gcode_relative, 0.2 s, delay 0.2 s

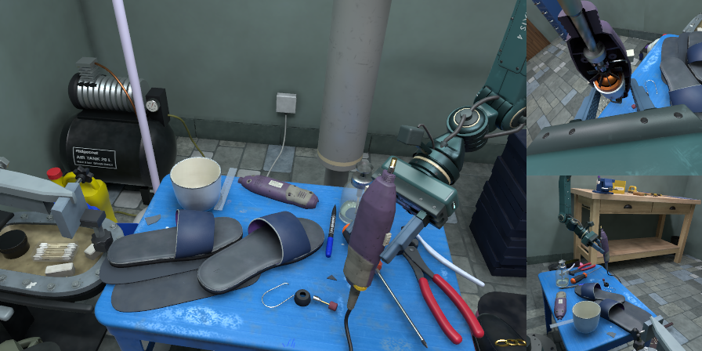R 475 26 182, 63 -58 -51, -70 -72 -4, 53. Camera 894 -66 624, -77 -12 -63, -15 99 0

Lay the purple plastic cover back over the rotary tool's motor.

G91 G1 X-4.7 Y5.5 Z-4.9 A-2.3 B-2.3 C-0.2 S42.8
